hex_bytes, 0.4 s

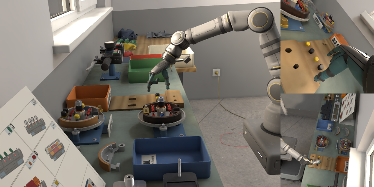R 49 415 1213, -5 100 -4, -93 -6 -37, 51, tips 13 -6 104, 13 79 105, 5 37 63. Base. Camera 463, -2 34 94, 100 5 0

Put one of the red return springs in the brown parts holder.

A588AF7388088AB8C2BC58028CE804801743806800800800800800800
